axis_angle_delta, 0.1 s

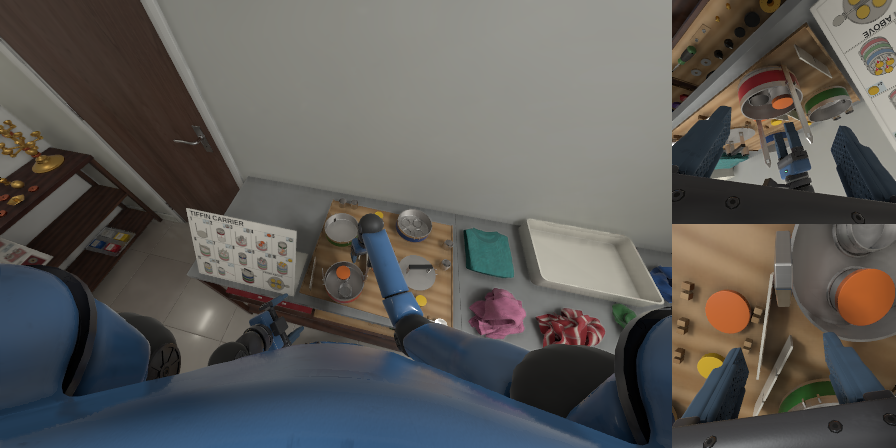R 486 -77 105, 0 0 -100, -33 95 0, 71. L 233 148 221, 59 -32 -74, 76 52 38, 94. Base. Camera 101 5 918, 55 4 -84, 7 -100 0

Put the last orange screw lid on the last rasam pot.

right position: -0.1 -1.8 -0.9; rotation: -0.03 0.00 1.00 9.1
left position: 0.0 0.0 0.0
base: 0.0 0.0 0.0
